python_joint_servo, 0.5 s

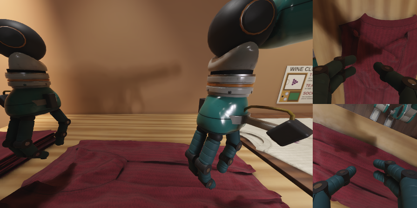R joints 93 54 -86 120 -91 76 150, 365 -110 117, 0 0 -100, -43 90 0, 30, tips 0 -24 145, 12 23 146, -12 23 147. L joints 80 74 -75 110 -89 79 49, 431 270 122, 0 0 -100, 100 -8 0, 30, tips 0 24 145, 12 -23 146, -12 -23 147. Torso joints 482. Base. Head 0 14. Camera 201 0 287, 97 0 -24, 0 -100 0
right.servo_j([1.628, 0.951, -1.492, 2.098, -1.589, 1.333, 2.612])
right.gripper.move(0.030)
right.move_thumb(0.000, -0.024, 0.145)
right.move_index(0.012, 0.023, 0.146)
right.move_middle(-0.012, 0.023, 0.147)
left.servo_j([1.404, 1.292, -1.315, 1.922, -1.552, 1.378, 0.859])
left.gripper.move(0.030)
left.move_thumb(0.000, 0.024, 0.145)
left.move_index(0.012, -0.023, 0.146)
left.move_middle(-0.012, -0.023, 0.147)
torso.move(0.482)
base.move(0.000, 0.000, 0.000)
head.move(0.001, 0.244)

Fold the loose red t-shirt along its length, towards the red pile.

right.servo_j([1.626, 0.914, -1.494, 2.053, -1.592, 1.333, 2.603])
right.move_thumb(0.000, -0.024, 0.146)
right.move_index(0.012, 0.023, 0.147)
left.servo_j([1.440, 1.133, -1.317, 1.825, -1.572, 1.409, 0.722])
left.gripper.move(0.031)
left.move_middle(-0.012, -0.023, 0.146)
head.move(0.001, 0.241)
